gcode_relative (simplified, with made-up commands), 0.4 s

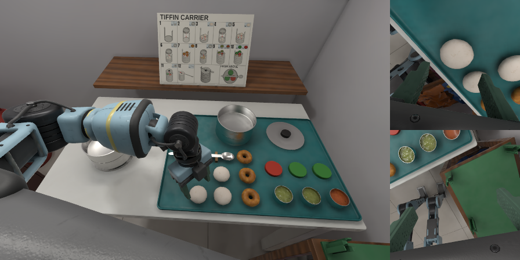R 368 -342 318, 0 -1 -100, 0 -100 1, 110. L 378 71 79, -14 -22 -97, 85 -53 0, 68. Base. Head 16 49. Camera 177 21 573, 63 18 -76, 27 -96 0

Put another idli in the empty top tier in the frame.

T2 G91 G1 X0.2 Y0.1 Z-25.8
